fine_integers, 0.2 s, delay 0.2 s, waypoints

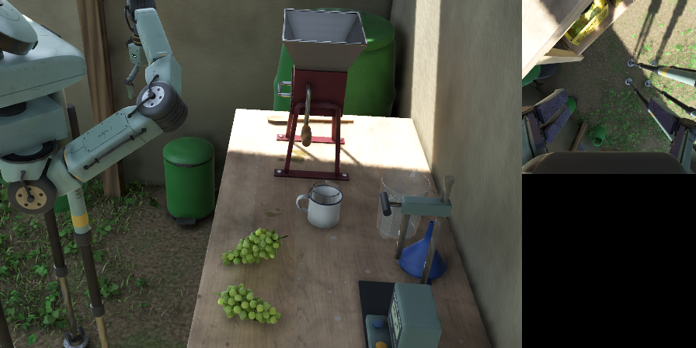R 80 424 196, 4 1 -100, 9 -100 -1, 120. Camera 1423 -374 927, -61 57 -55, 66 75 3
8020,42352,19621,-31278,-1333,-592,11991

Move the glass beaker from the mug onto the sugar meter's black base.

17982,43838,18303,-30458,-4873,-2280,12000
